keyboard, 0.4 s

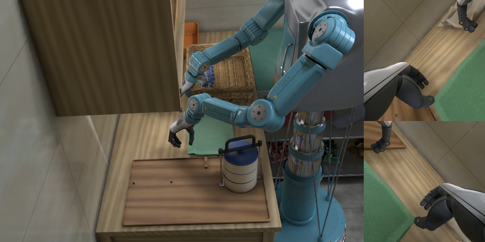R -72 1168 1533, 14 99 2, -98 14 -12, 31, tips 15 24 124, 21 70 125, 4 70 125. L -76 1168 1307, 14 99 -2, 98 -14 -16, 30, tips 15 -24 124, 21 -69 125, 4 -70 125. Base. Camera 1221, -5 63 78, 100 7 0

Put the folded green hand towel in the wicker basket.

R> a1 r18 s1 j3 L> a1 r18 j3
